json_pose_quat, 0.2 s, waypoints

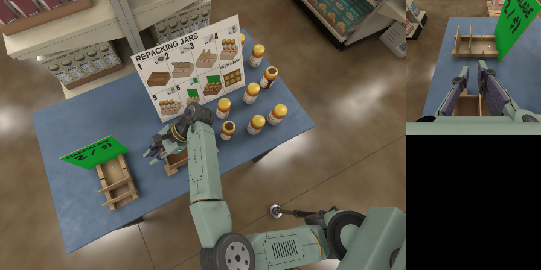R 803 175 120, 29 70 -65, 92 -38 0, 18. Base. Camera 563 184 823, 21 -25 -94, -76 -65 0
{"arm": {"position": [0.803, 0.175, 0.120], "rotation": [0.232, -0.756, -0.504, -0.347], "gripper": 0.018}, "base": [0.000, 0.000, 0.000]}

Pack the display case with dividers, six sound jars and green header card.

{"arm": {"position": [0.829, 0.274, 0.114], "rotation": [0.220, -0.762, -0.508, -0.335]}, "base": [0.000, -0.001, 0.000]}
